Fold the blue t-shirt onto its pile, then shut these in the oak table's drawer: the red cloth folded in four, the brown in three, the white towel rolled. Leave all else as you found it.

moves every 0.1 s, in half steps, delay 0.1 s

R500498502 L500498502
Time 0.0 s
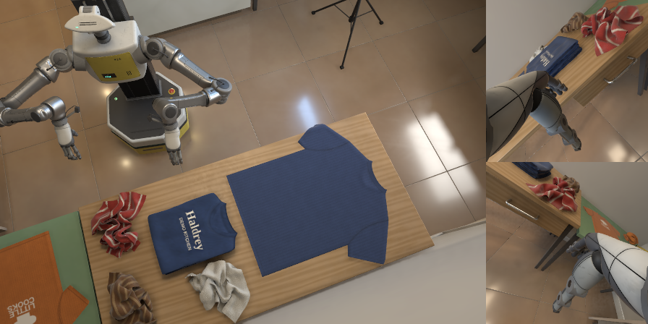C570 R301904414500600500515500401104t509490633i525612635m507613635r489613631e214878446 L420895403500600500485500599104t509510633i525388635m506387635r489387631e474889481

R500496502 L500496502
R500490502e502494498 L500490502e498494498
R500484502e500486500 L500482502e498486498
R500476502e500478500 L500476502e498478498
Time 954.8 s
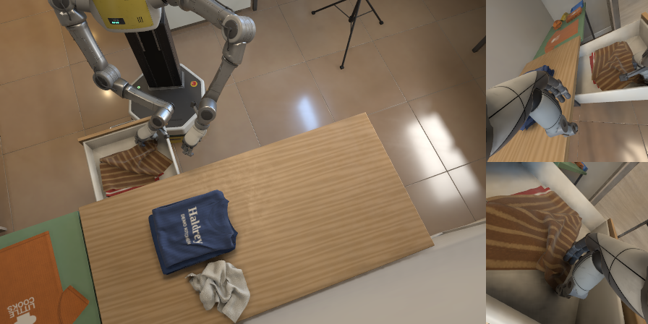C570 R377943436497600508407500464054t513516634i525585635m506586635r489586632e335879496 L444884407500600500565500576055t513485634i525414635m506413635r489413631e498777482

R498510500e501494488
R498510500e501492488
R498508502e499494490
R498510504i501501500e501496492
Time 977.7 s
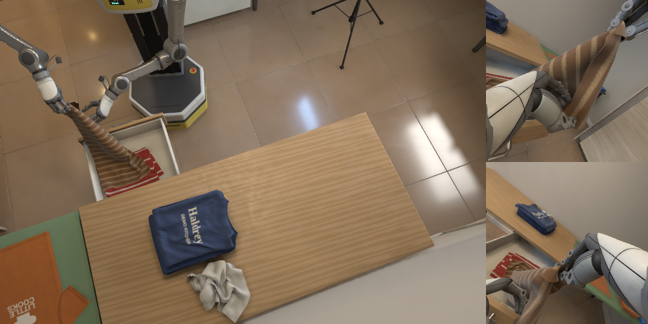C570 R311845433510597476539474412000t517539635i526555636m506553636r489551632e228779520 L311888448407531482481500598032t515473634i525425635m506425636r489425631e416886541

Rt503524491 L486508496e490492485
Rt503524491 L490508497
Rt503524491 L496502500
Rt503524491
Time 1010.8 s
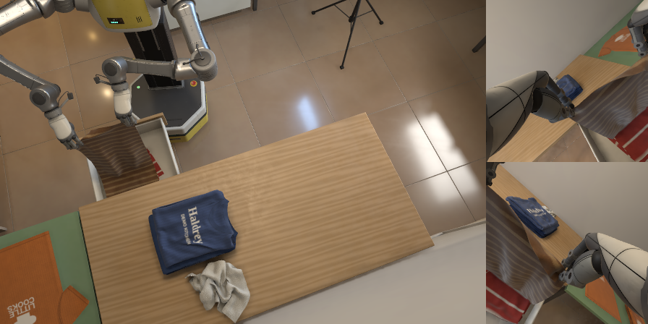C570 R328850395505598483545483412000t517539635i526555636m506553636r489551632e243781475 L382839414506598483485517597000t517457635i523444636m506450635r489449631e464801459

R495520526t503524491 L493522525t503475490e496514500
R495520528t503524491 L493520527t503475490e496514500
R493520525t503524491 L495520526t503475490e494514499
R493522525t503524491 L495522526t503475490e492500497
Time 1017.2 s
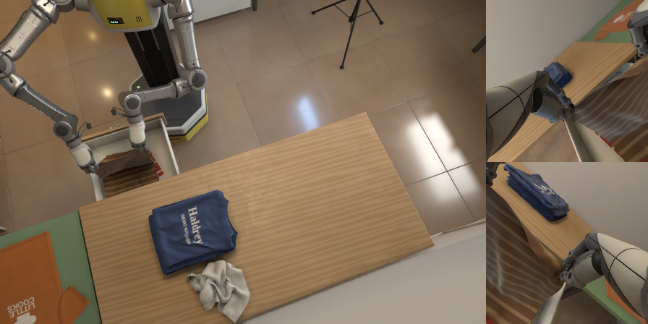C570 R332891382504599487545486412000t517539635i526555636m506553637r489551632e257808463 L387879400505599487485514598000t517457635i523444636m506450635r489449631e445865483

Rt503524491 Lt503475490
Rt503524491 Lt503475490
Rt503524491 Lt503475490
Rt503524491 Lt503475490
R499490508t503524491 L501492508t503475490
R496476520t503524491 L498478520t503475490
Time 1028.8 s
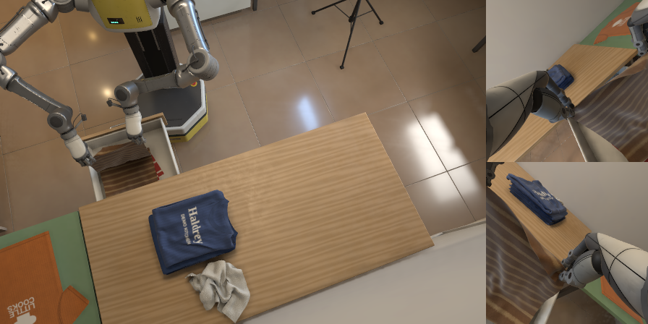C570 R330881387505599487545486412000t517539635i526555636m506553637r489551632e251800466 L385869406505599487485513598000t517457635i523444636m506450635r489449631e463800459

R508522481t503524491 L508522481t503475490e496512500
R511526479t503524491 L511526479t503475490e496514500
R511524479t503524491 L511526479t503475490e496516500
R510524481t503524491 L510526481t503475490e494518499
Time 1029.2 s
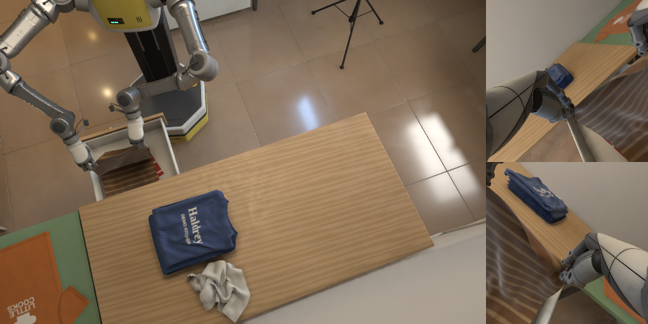C570 R332886382505599488545487412000t517539635i526555636m506553637r489551632e255803464 L386875402505599487485513598000t517457635i523444636m506450635r489449631e463802459

R508524481t503524491 L510524481t503475490
R508524481t503524491 L508524481498500502500t503475490
R509524479t503524491 L509524479t503475490
R511524479t503524491 L511526479t503475490
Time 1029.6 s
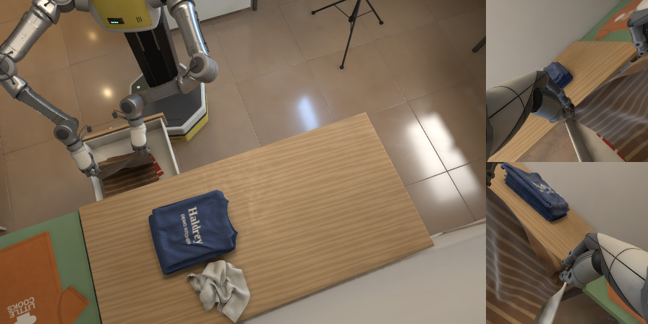C570 R333892378505599488545487412000t517540635i526556636m506553637r489551632e259808461 L388881397505599487485514598000t517457635i523444636m506450635r489449631e462806459

R511524479t503524491 L511524479t503475490
R508524481t503524491 L508524481t503475490
R508524483t503524491 L508524481t503475490
R506524485498500500500t503524491 L508526483498500500500t503475490e488516499
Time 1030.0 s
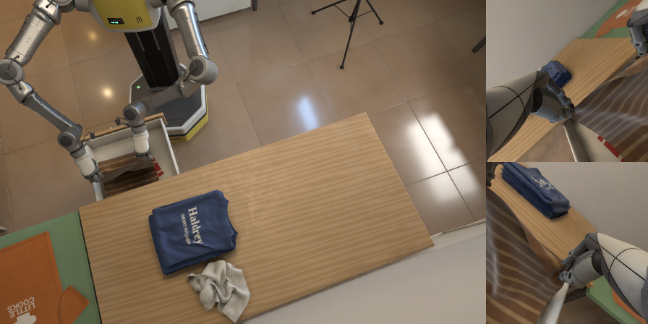C570 R335898373505599488545487412000t517539635i526556636m506553637r489551632e264813459 L390887391505599487485513598000t517457635i523444636m506450635r489449631e461810459

R508524485496500500500t503524491 L508526485t503475490
R508526487t503524491 L508526485498500500500t503475490
R506528487496500500500t503524491 L508526485496500500500t503475490
R508526487t503524491 L508526487t503475490
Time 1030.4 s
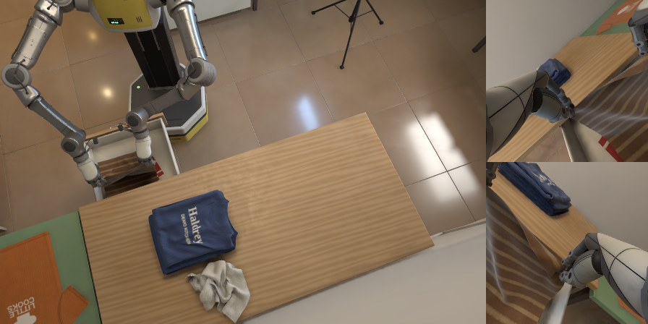C570 R337905368505599486545485412000t517540635i526556636m506553637r489551632e270821458 L392894387505599486485515598000t517457635i523444636m506450635r489449631e459815459

R508524487t503524491 L508524485496500500500t503475490
R508524487496500500500t503524491 L508526485t503475490
R505524491t503524491 L505526489t503475490e486518500
R502526500t503524491 L502524496496500500500t503475490e486518500
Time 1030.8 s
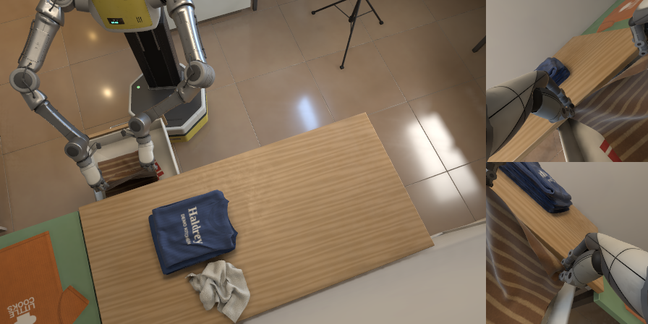C570 R338911365506599484545483412000t517540635i526556636m506553637r489551632e274825458 L393899384506599485485516598000t517457635i523444636m506450635r489449631e458819460

R499524506496500500500t503524491 L502524502t503475490e490520503
R499524508t503524491 L501526506t503475490
R499524510t503524491 L499524508498500500500t503475490
R497520510498500500500t503524491 L497518510t503475490
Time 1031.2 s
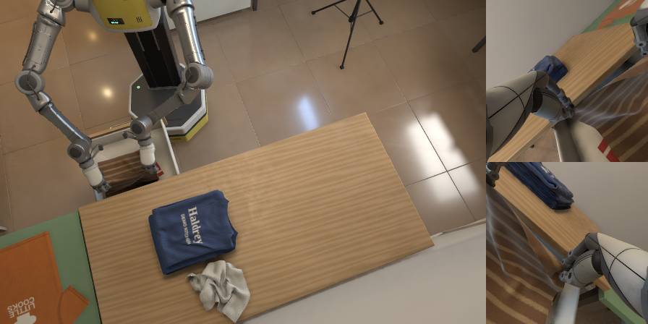C570 R338916365506598483545482413000t517540635i526556636m506553637r489551632e275832460 L393905383506598483485518597000t517457635i523444636m506450635r489449631e456822460

R497516512t503524491 L498516514t503475490
R499514512t503524491 L498516516t503475490
R498512514t503524491 L496512518t503475490
R496504518t503524491e498504504 L493504521t503475490
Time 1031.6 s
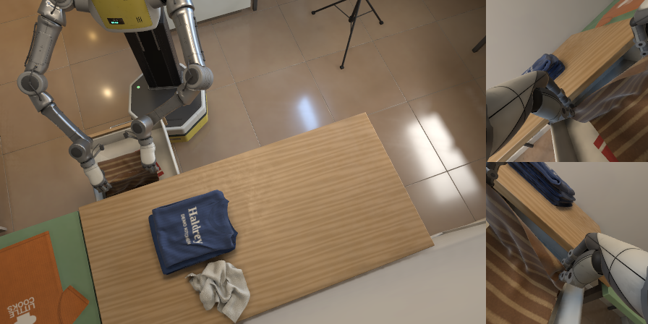C570 R337921367506598482545481413000t517540635i526556636m506553637r489551632e275837462 L392909386506598482485519597000t517457635i523444636m506450635r489449631e455826461

R493498523t503524491 L493498525t503475490
R493496523t503524491 L493498527t503475490
R493496523t503524491 L493498527t503475490
R493496523t503524491 L493498527t503475490e498500500
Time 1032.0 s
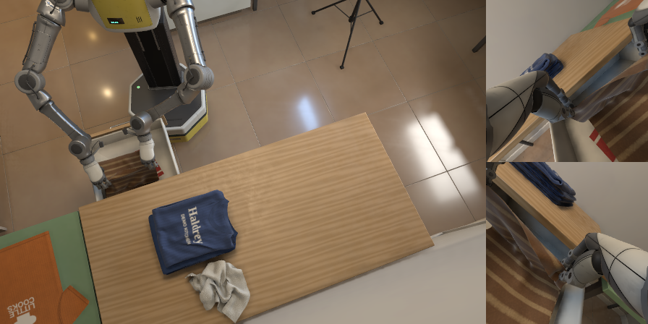C570 R336921372506598482545481413000t517540635i526556636m506553637r489551632e271837464 L390909391506598482485519597000t517457635i523444636m506450635r489449631e456827462

R493496523t503524491 L493500527t503475490e498500500
R495500522t503524491 L492504529t503475490e498506502
R496504520t503524491 L492508529498500500500t503475490e498512504
R496504520498500500500t503524491 L492508529t503475490
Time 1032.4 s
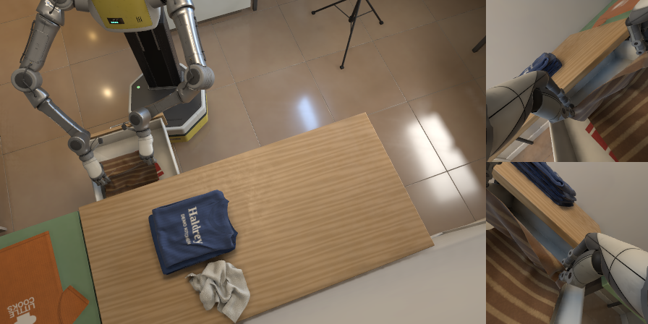C570 R334921376506598482545481413000t517540635i526556636m506553637r489551632e267838467 L388910397506598482485519597000t517457635i523444636m506450635r489449631e456827462

R493504521t503524491 L493508527t503475490
R494504519t503524491 L491508527t503475490
R496506520t503524491 L490508529t503475490
R496504520498500498500t503524491 L492510529498500500500t503475490
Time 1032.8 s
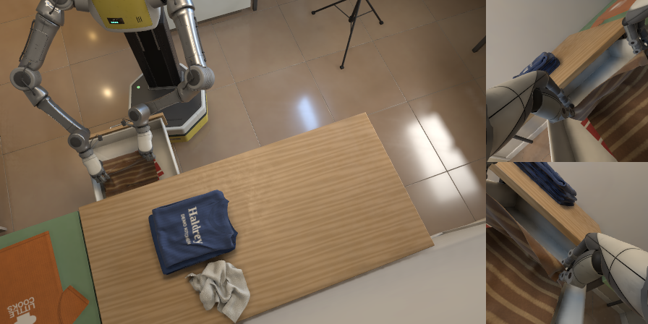C570 R332922380506598481545480413000t517540635i526556636m506553637r489551632e264840470 L386912403506598481485520597000t517457635i523444636m506450635r489449631e456830463

R496506520t503524491 L492512529t503475490e492514503
R496510520t503524491 L493514527t503475490e490512501
R494512519t503524491 L493518525500500498500t503475490e489518505
R494514519t503524491 L493522523t503475490e489520507
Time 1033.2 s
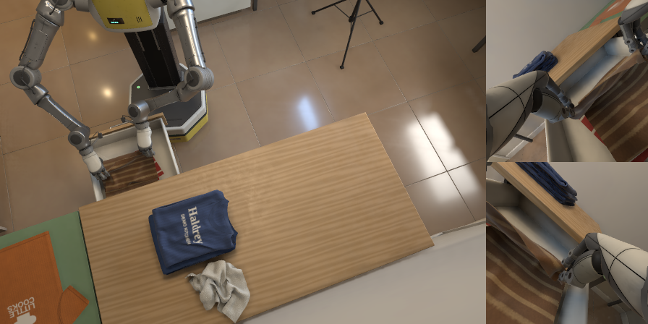C570 R331925384507598480545479413000t517540635i526556636m506553637r489551632e262843473 L384916408507598480485521597000t517457635i523444636m506450635r489449631e455833464

R496514518498500500500t503524491 L493522523498500500500t503475490e489518507
R496514520t503524491 L493520525t503475490e491520507
R496512518498500500500t503524491 L495520526t503475490e491520507
R496514520t503524491 L495522526498500500500t503475490e491520507
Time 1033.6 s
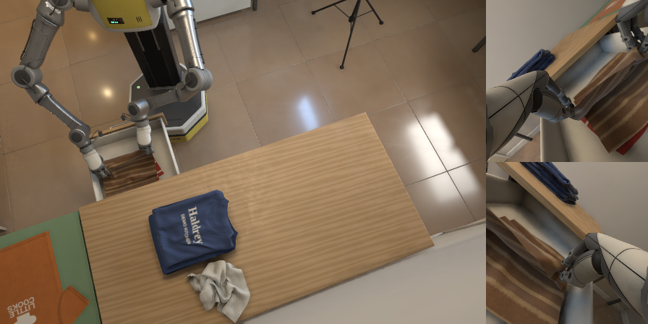C570 R330928388507598480545478413000t517540635i526556636m506553637r489551632e260847477 L382921413507598479485521597000t517457635i523444636m506450635r489449631e453837465

R496514518t503524491 L495522524t503475490
R496512514498500500500t503524491 L494520519t503475490
R499510510t503524491 L496520516t503475490
R499512510t503524491 L498522514t503475490
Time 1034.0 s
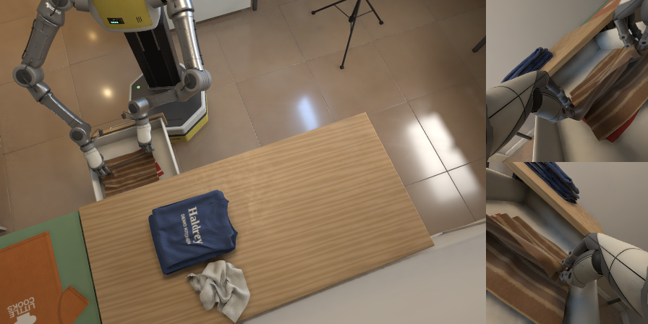C570 R329932391508597479545477413000t517540635i526556636m506553637r489551632e259851482 L381926418507597479485522596000t517457635i523444636m506450635r489449631e451843468

R501512508t503524491 L498520514498500500500t503475490
R499512510t503524491 L496520514t503475490
R499512510498500500500t503524491 L496522516t503475490
R499510510t503524491 L498520514t503475490e487512505
